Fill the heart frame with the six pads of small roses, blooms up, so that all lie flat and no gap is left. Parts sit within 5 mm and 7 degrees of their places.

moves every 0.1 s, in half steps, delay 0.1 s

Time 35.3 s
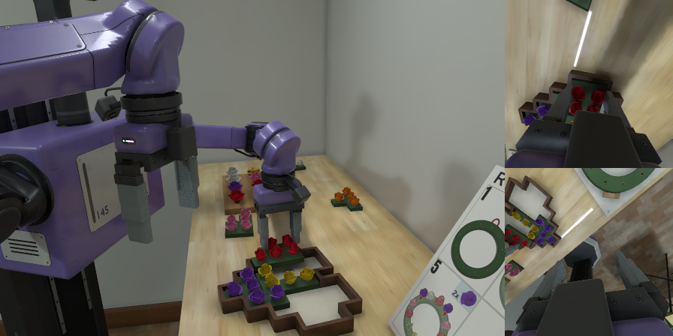C517 R468554362500600500460500408094e400514316 L508604432500600500597500526059e502564514

L500516500
L500514500
L498510501
L498508501
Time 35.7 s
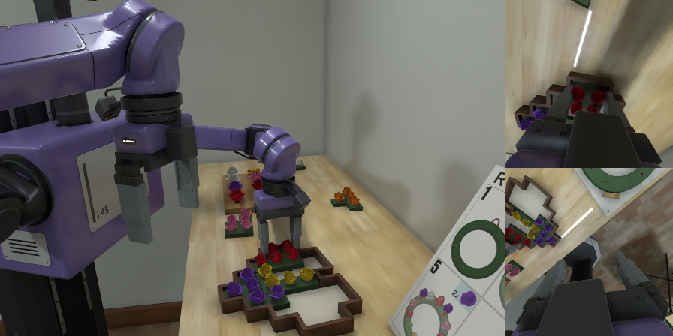C517 R468554362500600500460500408094e400514316 L509606432500600500597500526059e501566514

hold
L500502500
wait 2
L500502500500500500513
hold
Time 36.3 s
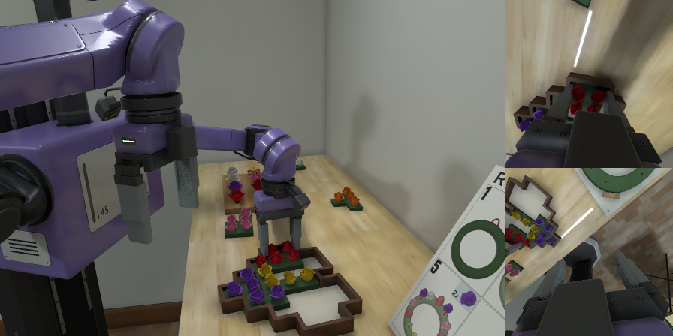C517 R468554362500600500460500408094e400514316 L508607432500600500597500526059e501567514

hold
hold
L500492500
L500476500
